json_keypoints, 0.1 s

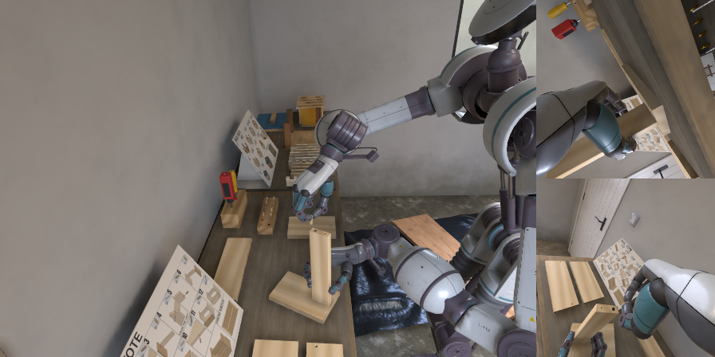R 559 232 1149, 12 11 -99, 76 63 16, 0, tips 24 44 133, 27 68 136, 8 55 84. L 532 243 917, 45 89 -9, -89 46 3, 48, tips 21 -23 153, 30 -91 154, 6 -91 155. Base. Camera 531 980 1704, 15 -86 -49, -99 -12 -9
{"right": {"points": [544.8, 219.3, 1267.0, 551.4, 225.7, 1146.9, 566.6, 238.3, 1150.1], "thumb": [24.0, 44.3, 133.0], "index": [27.3, 67.9, 135.8], "middle": [8.5, 54.8, 83.8]}, "left": {"points": [477.7, 136.1, 928.2, 501.5, 258.2, 918.5, 562.2, 227.2, 916.4], "thumb": [21.5, -22.8, 153.3], "index": [30.0, -91.4, 154.3], "middle": [5.9, -91.3, 154.7]}, "base": [0.0, 0.0, 0.000]}

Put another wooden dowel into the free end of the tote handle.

{"right": {"points": [545.6, 220.0, 1266.8, 552.1, 226.3, 1146.8, 567.2, 239.0, 1149.9], "thumb": [24.2, 46.5, 132.0], "index": [27.4, 65.6, 134.5], "middle": [8.4, 54.9, 84.3]}, "left": {"points": [477.7, 136.1, 928.0, 508.0, 254.9, 917.9, 555.6, 230.6, 916.3], "thumb": [25.8, -64.8, 140.3], "index": [29.5, -64.4, 146.3], "middle": [6.6, -78.3, 151.5]}}
